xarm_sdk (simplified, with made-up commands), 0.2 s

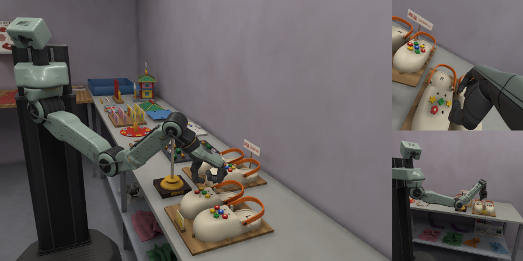R 629 514 134, 0 1 -100, 31 95 1, 13, tips 22 34 129, 23 79 131, 8 52 90, -13 49 80. Base. Camera 1477 63 667, -86 40 -33, 41 91 4
arm.set_servo_cartesian([629.5, 514.1, 134.4, 179.7, -0.3, 162.2])
arm.set_gripper_position(93)
arm.move_thumb(22.4, 33.7, 128.9)
arm.move_index(23.4, 78.6, 131.2)
arm.move_middle(8.3, 52.3, 89.6)
arm.move_ring(-13.2, 48.7, 79.6)
base.move(0.0, 0.0, 0.0)

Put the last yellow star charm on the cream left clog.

arm.set_servo_cartesian([627.4, 513.7, 140.2, 179.7, -0.3, 154.2])
arm.move_thumb(22.5, 33.9, 129.0)
arm.move_index(23.5, 78.7, 131.1)
arm.move_middle(8.3, 52.4, 89.7)
arm.move_ring(-13.1, 48.7, 79.7)
base.move(0.2, 0.0, 0.0)
